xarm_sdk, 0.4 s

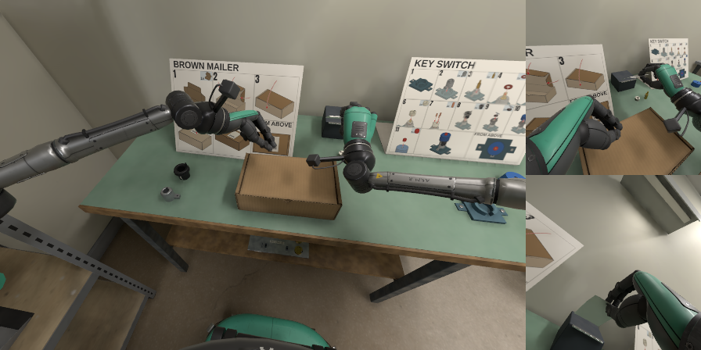R 662 -141 969, 89 -3 -45, 45 -1 90, 0, tips 15 40 123, 23 52 124, 6 52 124, -10 42 56, -22 41 51. L 522 60 961, -11 -63 -76, -98 18 0, 0, tips 15 -42 124, 24 -50 126, 6 -50 125, -10 -41 61, -21 -40 55. Base. Head 9 43. Camera 128 12 1310, 64 11 -76, 15 -99 -2
right.set_servo_cartesian([662.2, -141.1, 968.8, 116.5, 0.3, 88.3])
right.set_gripper_position(0)
right.move_thumb(15.4, 40.1, 123.2)
right.move_index(22.7, 51.5, 124.4)
right.move_middle(5.7, 52.2, 123.9)
right.move_ring(-10.4, 42.3, 56.0)
right.move_little(-21.9, 41.4, 50.8)
left.set_servo_cartesian([521.9, 60.1, 961.4, -179.8, -40.1, -100.5])
left.set_gripper_position(0)
left.move_thumb(14.8, -41.8, 124.1)
left.move_index(23.6, -50.5, 125.7)
left.move_middle(6.1, -50.2, 125.1)
left.move_ring(-9.5, -41.4, 60.6)
left.move_little(-21.5, -40.1, 54.8)
base.move(0.0, 0.0, 0.0)
head.move(8.5, 43.5)

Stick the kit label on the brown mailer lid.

right.set_servo_cartesian([563.8, -79.5, 970.4, 116.5, 0.2, 89.2])
right.move_thumb(15.8, 45.2, 121.3)
right.move_index(22.4, 48.1, 123.1)
right.move_middle(5.5, 49.9, 122.8)
right.move_ring(-10.4, 43.3, 56.0)
right.move_little(-21.3, 40.9, 51.6)
left.set_servo_cartesian([521.5, 60.2, 961.3, -179.7, -40.1, -100.5])
left.move_thumb(15.8, -44.9, 122.9)
left.move_index(23.1, -48.7, 125.1)
left.move_middle(5.9, -49.0, 124.7)
left.move_ring(-9.6, -41.6, 60.6)
left.move_little(-21.2, -40.1, 54.8)
base.move(0.0, 0.1, 0.0)
head.move(8.4, 43.5)
